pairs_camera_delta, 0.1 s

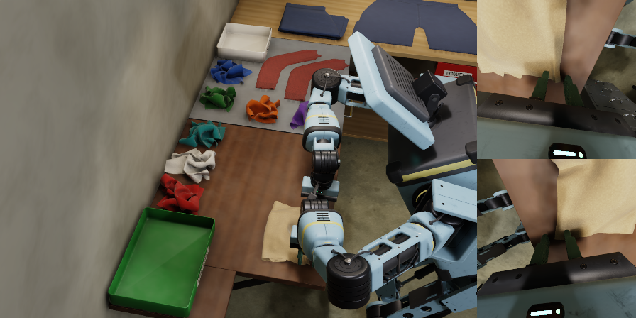R 249 165 1890, -2 75 66, -98 -15 13, 30. L 201 299 1737, -2 75 66, 98 15 -14, 30. Base. Camera 1387, 3 -75 -67

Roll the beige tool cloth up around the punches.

R: position x=+8 y=+2 z=-1 rotation rx=+0.0 ry=+0.2 rz=-0.3 grip=-1 | L: position x=+8 y=+2 z=-1 rotation rx=-0.2 ry=+0.2 rz=-0.1 grip=-1 | base forward=+0 left=+0 turn_left=+0.0
